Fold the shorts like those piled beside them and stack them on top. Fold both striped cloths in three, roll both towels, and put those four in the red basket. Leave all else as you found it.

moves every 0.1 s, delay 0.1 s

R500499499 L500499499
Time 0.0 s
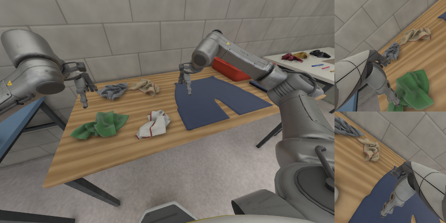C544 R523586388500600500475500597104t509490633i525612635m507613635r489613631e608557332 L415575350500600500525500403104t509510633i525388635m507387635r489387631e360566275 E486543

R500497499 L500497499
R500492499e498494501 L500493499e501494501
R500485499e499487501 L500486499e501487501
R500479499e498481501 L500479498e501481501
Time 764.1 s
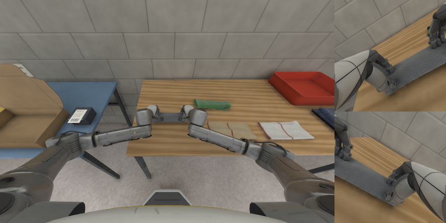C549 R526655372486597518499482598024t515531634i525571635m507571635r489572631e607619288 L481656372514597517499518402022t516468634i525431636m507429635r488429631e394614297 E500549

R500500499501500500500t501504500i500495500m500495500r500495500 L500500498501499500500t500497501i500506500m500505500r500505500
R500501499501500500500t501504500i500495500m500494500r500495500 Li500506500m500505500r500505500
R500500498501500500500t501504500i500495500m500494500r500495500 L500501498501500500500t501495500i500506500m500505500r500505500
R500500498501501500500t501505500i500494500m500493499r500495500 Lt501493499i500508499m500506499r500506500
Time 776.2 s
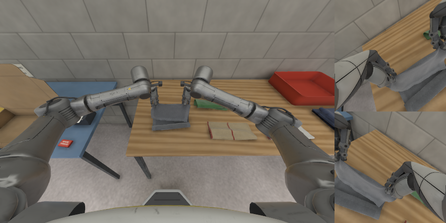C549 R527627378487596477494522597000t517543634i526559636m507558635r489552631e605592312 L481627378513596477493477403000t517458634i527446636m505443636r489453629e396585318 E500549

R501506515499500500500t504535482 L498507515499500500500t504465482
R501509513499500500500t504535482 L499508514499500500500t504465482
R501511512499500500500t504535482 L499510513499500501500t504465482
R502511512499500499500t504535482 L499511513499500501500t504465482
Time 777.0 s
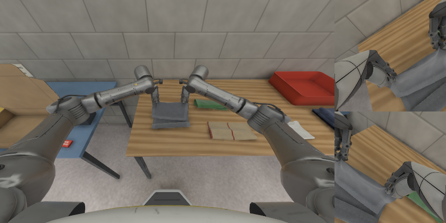C549 R526634389487595471493528596000t517543634i526559636m507558635r489552631e598592316 L481635389513595471493472404000t517458634i527446636m505444636r489453629e403585321 E500549

R502511512499500499500t504535482 L499511513499500501500t504465482
R501511512499500500500t504535482 L498510513499500501500t504465482
R501511510499500500500t504535482 L498511511499500500500t504465482
R502512508499500500500t504535482 L498512509499500500500t504465482
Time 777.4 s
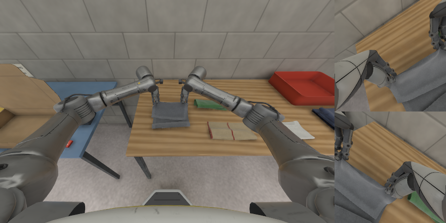C549 R527639393487594469492531595000t517543634i526559636m507558635r489552631e594593318 L481639394512594468492469405000t517458634i527446636m505444636r489453629e408586322 E500549

R501512506499500499500t504535482 L498513508499501501500t504465482
R502513506498500499500t504535482e490498505 L499512508499501501500t504465482
R501513506t504535482 L498512508498500500500t504465482
R501513506498500500500t504535482 L499513507498500500500t504465482
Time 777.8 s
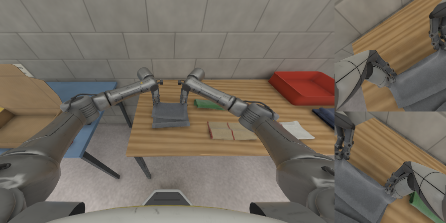C549 R527644396488593466492534594000t517543634i526559636m507558635r489552631e591593319 L481644398512593466491467406000t517458634i527446636m505444636r489453629e413587324 E500549

R501512506t504535482 L498513508498500501500t504465482
R502512506498500499500t504535482 L499513508t504465482
R502511505t504535482 L499511507499500501500t504465482
R501510503499499499500t504535482 L498509504499500500500t504465482
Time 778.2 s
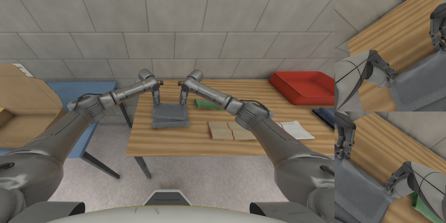C549 R527649399488592462492537593000t517543634i526559636m507558635r489552631e587593321 L481650401512592462491463407000t517458634i527446636m505444636r489453629e418588325 E500549

R502509501499499500500t504535482 L498508503499500500500t504465482
R501508500499500500500t504535482 L498508502499500501500t504465482e512498503
R501508501499500499500t504535482 L499507503t504465482
R501508501499500499500t504535482 L498507503499500501500t504465482
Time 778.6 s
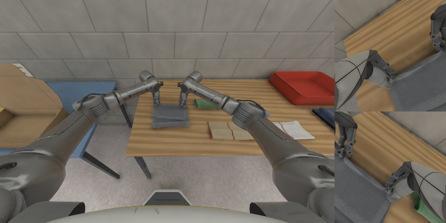C549 R526653400488591460491539592000t517543634i526559636m507557635r489552631e584593321 L481653403512591460491461408000t517458634i527446636m505444636r489453629e422588326 E500549

R502506501t504535482 L498506502t504465482
R502503500t504535482 L498503500t504465482
Rt504535482 Lt504465482
Rt504535482 Lt504465482
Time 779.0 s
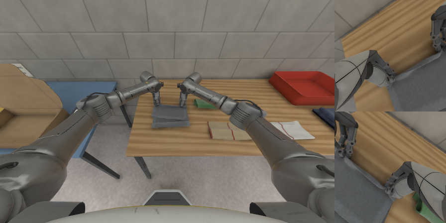C549 R526655401488590459491540591000t517543634i526559636m507557635r489552631e582594322 L481656404512590458491459409000t517458634i527446636m505444636r489453629e425587326 E500549

Rt504535482 Lt504465482
R502500498t503530485i496480491m499492496r499502501 L498499499501500500500t504470486i493518492m501509495r500497501
R503499497501500500500t501512494i498494496m499502498r499509501 L497499498502500500500t501488494i498501499m501499498r499488502
R503498497502500500500t498493499i502508499m500511500r500516500 L497498497t499507499i499489500m501488499r499478502
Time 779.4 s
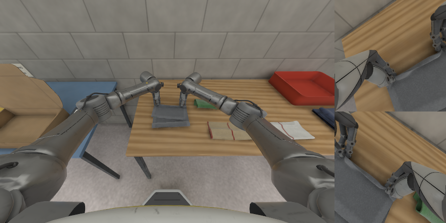C549 R526655401488591459491540591000t517543634i523559637m507557635r489552631e582594322 L481656404512590459491460409000t517458634i527446636m505443636r489453629e424588326 E500549

R503498497t498487500i505510499m500509500 L497498496502500501500t498513500i498485499m500488499r500482502
R502498497503501499500t497483501i503511499m501513501 L498498496503500500500t497515501i498485499m500486501r500490500
R500498496t498490501i501507500m500507501r500506500 Lt498509501i498489499m500493501r500494500
R499498496502500500500t499497501i501502500m500504501 L500498496502500500500t500503500i499496500m500498500
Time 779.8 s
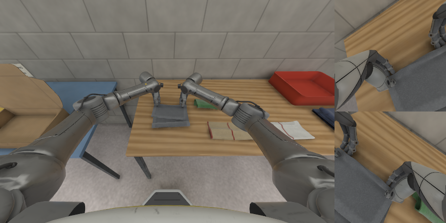C549 R527655400488592461492538592020t516532634i524570635m506568634r489568631e584594320 L480655403512592462491462408021t516468634i526432635m506430635r489432631e421588325 E500549

R500498496502500500500 L500497496502499500500t500499500m500501500
R500498499503500500500 L500497499503499500500t500499500
R500496503505501500500t500501500r500501500 L500496503505499500500i500501500
R500492504506501501500 L500492503506499500500
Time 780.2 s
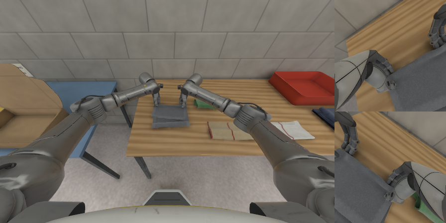C549 R527654399489593465492535594027t515529635i525572635m506572635r489571631e586596319 L480655403512593465492465407026t515470634i525428635m506428635r488428631e419589324 E500549

R500486501506501501500 L499487500506500500500
R500482498506501500500 L500482498506500499500
R500481497505501500500 L500481497505499499500
R500486489505500500500 L500486488505499500500
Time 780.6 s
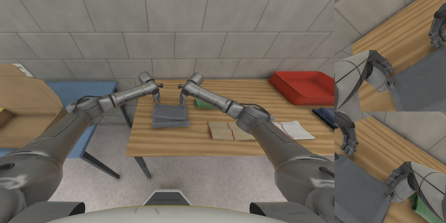C549 R527650401487595473493527596026t515530635i525572635m506572635r489572631e589596318 L480650404512595473493474404026t515470634i525429635m506429635r488428631e415589323 E500549

R500494477506500500500 L500493475506499500500
R500500468507501500500 L499499464507499500500e473513483
R500501466507501501500 L499501460507499499500e474514482
R500501465507501501500 L500502460506499499500
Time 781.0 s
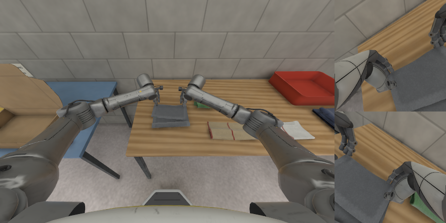C549 R527647394487597482494518598026t515530635i525572635m506572635r489572631e597599312 L480647396513597482494482402026t515470634i525429635m506429635r488428631e406592319 E500549

R499502466506501500500e517513480 L500503461506499500500
R500502467506501500500e515512481 L500502461506500500500
R500503467506501500500e514514479 L499502461506500500500
R500502466507501500500e512515478 L500503461506499499500
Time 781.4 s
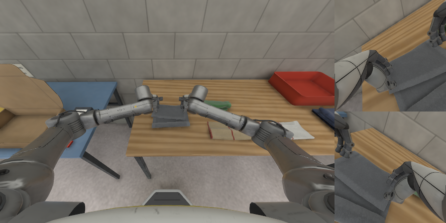C549 R527648381486599492496508600026t515530635i525572635m506572635r489572631e605605304 L480648381513599492495493400026t515470634i525429635m506429635r488428631e397599311 E500549

R499502466507501500500 L500503461507499500500
R499502466506501500500 L500503461507499500500
R500502467506501500500 L500502462506499500500
R500501475505500500500 L500502471504500500500
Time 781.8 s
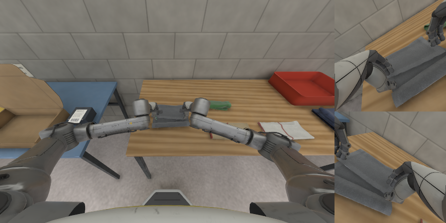C549 R527649368486599502498497600026t515530635i525572635m506572635r489572631e610612294 L480649366514599503497503400026t515470634i525429635m506429635r488428631e391606302 E500549

R500501487 L500501485502500500500
hold
hold
hold
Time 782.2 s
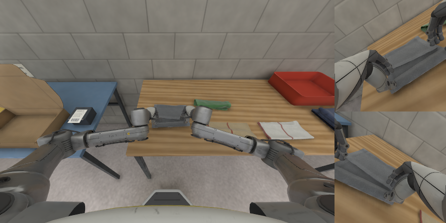C549 R527649362486599507498493600026t515530635i525572635m506572635r489572631e612615289 L480649359514599507498507400026t515470634i525429635m506429635r488428631e389610298 E500549

hold
R499501495502500500500t500501500i500499500m500499500r500499500 L501501494502500500500
R498504491503501500500 L501504490503500500500t500495499i500502500m500501500e499505495
R498506488504501501500 L501506488504499500500t500499500i500501500e499507493
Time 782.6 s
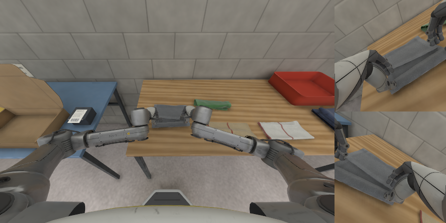C549 R527649361486599508498492600025t515530635i525571635m506572635r489572631e612615289 L480650359514599507497508400026t515470634i525429635m506429635r488428631e390610297 E500549

R499506489504501500500 L500506488504499500500t500497500i500501500
R500506489504500500500 L500506488504499500500t500502500
R500506490504500500500 L500506489504500500500t500501500
R500508493 L500508493503500500500
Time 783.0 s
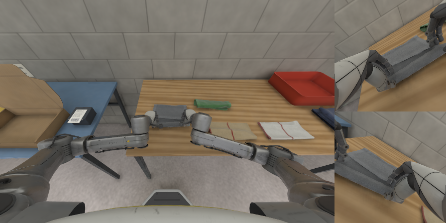C549 R526652357486598513499487599024t515531635i525571635m506571635r489571631e612619284 L480652354514598513499513401022t516468634i525430635m506429635r488428631e389613293 E500549

R500509497 L501509497i500499500
R500510499e500501498 L500510499
R500509499e500501498 L500510499
R500506499501500500500e499501499 L500507499
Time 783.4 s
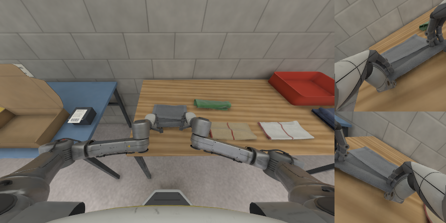C549 R527656356486598515499485599024t515531635i525571635m506571635r489571631e612621281 L481656353514598516499516401024t515469634i525429635m506430635r488428631e389616291 E500549

R500504499 L500504499
R500504499 L500503499
R500503499 L500503499
R500502499
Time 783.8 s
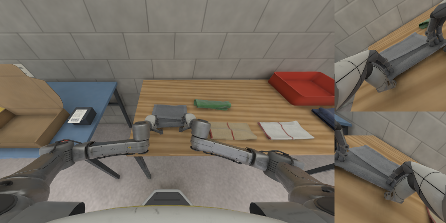C549 R527658356486598516499484599024t515531635i525571635m506571635r489571631e612622280 L481659353514598516499516401024t515469634i525429635m506430635r488428631e389617290 E500549

L500501499
hold
hold
R500500500t500502500i500499500m500498500r500498500 L500500500501500499500i500501500m500501500r500502500
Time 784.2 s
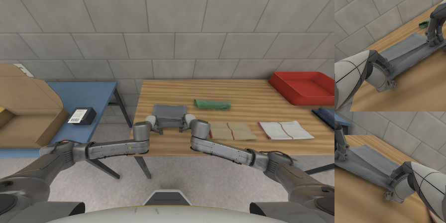C549 R527659356486598516499484599024t515531635i525571635m506571635r489571631e612622280 L481659353514598516499516401024t515469634i525429635m506430635r488428631e390617290 E500549

R500500501501501500500t501506500i500496500m500495500r500495500 L500500501t501496500i500504500m500504500r500505500
R500500501502501500500m500495500r500495500 L500500501502500500500i500504500
R500500501503500500500t501505500i500496500m500495500r500495500 L500500501502500500500i500504500m500504500r500505500
Rt501505500i500496500m500495500r500495500 L500500501502500500500t500497500i500505500m500504500r500505500
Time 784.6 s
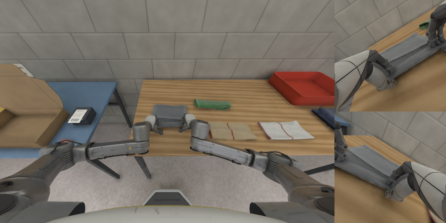C549 R527659357486597518500482598015t516536635i525567635m506567635r489567631e611622280 L481659354514597518499518402017t516466634i525433635m506433635r488433631e390618289 E500549

R500500500502500500500t501505500i500496500m500495500r500495500 L500500501502499500500m500504500r500505500
R500500501502501501500t501505500i500496500m500495500r500494500 L500500501503499500500t500497500i500505500m500504500r500505500
R500500501502501501500t501505500i499495500m500494500r500494500 Lt500497500i500505500m500504500r500506500
R500500500502500500500t501505500i499495500m500494500r500494500 L499500500t501496500i500505500m500504500r500506500
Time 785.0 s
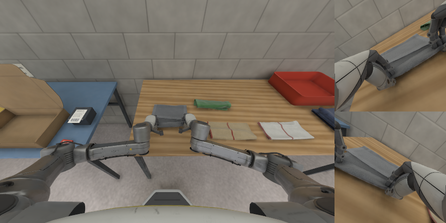C549 R527659358486597521500479598005t517541635i525562635m507562636r489561632e611623279 L481659355514597521500522402010t516464634i525438636m506437635r488438632e390618288 E500549

Rt501506500i500495500m500494500r500494500 L499500500501500500500i500506500m500505500r500506500
Rt501507500i500494500m500493499r500494499 Lt501496500i500506500m500505500r500506499
Rt501504499i500493500m500498499r500494499 Lt501496500i500506499m500506499r500506499
Ri499491498 Lt501495500i500506498m500506499
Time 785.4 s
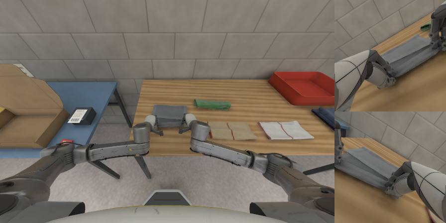C549 R527658358486596523500477597002t517541636i526560637m507558637r489555632e611623278 L481659355514596522500523403003t517461634i525443636m506440636r488445632e390619288 E500549

Rt502515496i498492497m499494497 Lt500498500m500507499
Rt504530490i497487494m499490496 Lt500499499m500504499
Rt506542482i495482491m499486494 Lt502485495i498507498m500505497
Rt506545479i495479489m499486493 Lt503471489i496514495m499509495
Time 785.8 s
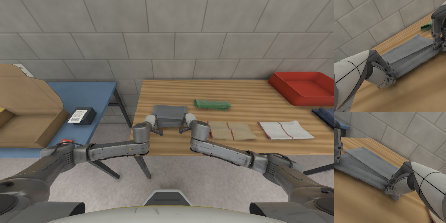C549 R527658358486596523500477597000t517541637i526556636m507558637r489552631e611623278 L481658355515596523500523403001t516462635i526447635m507443637r488448631e390619288 E500549

Rt506545479i493479490m499485493 Lt505462482i494519491m499512493
Rt506543480 Lt505464483
Rt506542480 Lt504469484
Rt506542480m496486493 L499502500t504470484i494517491
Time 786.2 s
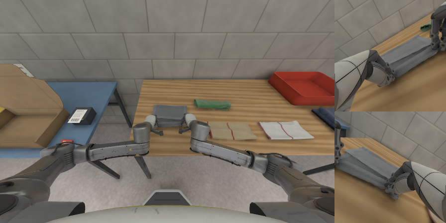C549 R527658358486596523500477597000t517544636i526559637m509557637r489552631e611623278 L481658355515596523499523403000t518453633i526448635m507442636r488448631e390619288 E500549

Rt506542480i493476489 Lt504470484i494518491m499514493
R500501500t506542480 Lt504470484
Rt506542480 Lt504470484i494520490
Rt506542480 Lt503470484
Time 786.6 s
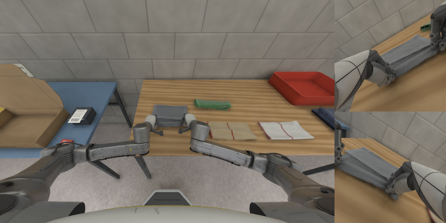C549 R526658358486596523500477597000t517545636i528558637m503557637r489551631e611624279 L481659355515596523499523403000t518452633i525447635m508442636r488448631e390619288 E500549

R501500500499500500500t506542480 L499500500499500500500t503470484
R502496500498500500500t505541480 L499497501497500500500t503470484
R502493501496500500500t505541480 L499493501496500500500t503470484e498491509
R501490501496500500500t505541480 L499490501496500501500t503470484
R501489501496500499500t505541480 L499489500496501501500t503470484
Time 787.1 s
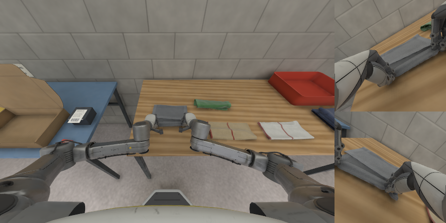C549 R527657358485597520500480598000t517545636i528558637m503557637r489551631e611622280 L481657355515597519499520402000t518452633i525447635m508442636r488448631e390617290 E500549

R501489500496499499500t505541480 L499489500496501500500t504470484
R500488501496499500500t505541480 L499489502496500500500t504470484
R500487502496499500500t505541480 L499487505496500500500t504470484
R501486505495500500500t505541480 L500485506496501500500t504470484
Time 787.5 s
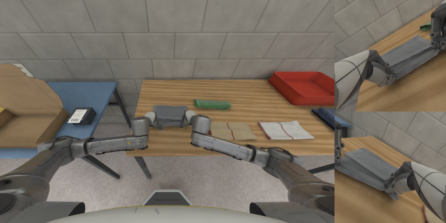C549 R527653358486598514499486599000t517545636i528558637m503556637r489551631e612620283 L480653355515598514499514401000t518453633i525447636m508442636r488448631e389614293 E500549

R501486505495499500500t505541480e501486517 L499485507495501501500t504470484
R501485505495499499500t505541480 L499485507495501501500t504470484
R501485505495499499500t505541480 L499486507495501500500t504470484
R500485505495499500500t505541480 L499485506495500500500t504470484
